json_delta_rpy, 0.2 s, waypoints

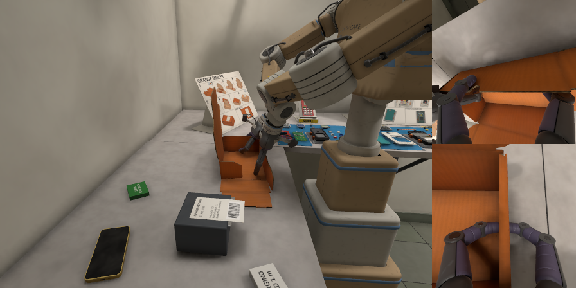R 402 -123 7, 62 -3 -79, -2 -100 2, 4, tips 0 -13 129, 0 8 130. L 328 25 37, 14 -38 -92, 32 89 -32, 95, tips 0 55 146, 0 -56 147. Base. Camera 414 800 412, 9 -92 -38, -100 -9 -1

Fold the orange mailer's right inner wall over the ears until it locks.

{"right": {"position": {"x": 2.1, "y": -0.3, "z": -2.4}, "rotation": {"roll": 0.3, "pitch": 0.9, "yaw": 0.0}, "grip": 0.00, "thumb": {"thumb_x": 0.0, "thumb_y": 12.7, "thumb_z": -8.7}, "index": {"index_x": 0.0, "index_y": -22.0, "index_z": -15.7}}, "left": {"position": {"x": 2.2, "y": -0.2, "z": -0.7}, "rotation": {"roll": 0.0, "pitch": 0.1, "yaw": 0.0}, "grip": 0.81, "thumb": {"thumb_x": 0.0, "thumb_y": 8.0, "thumb_z": -0.1}, "index": {"index_x": 0.0, "index_y": 0.0, "index_z": -0.1}}, "base": {"forward": 0.2, "left": 0.0, "turn_left": 0.0}}
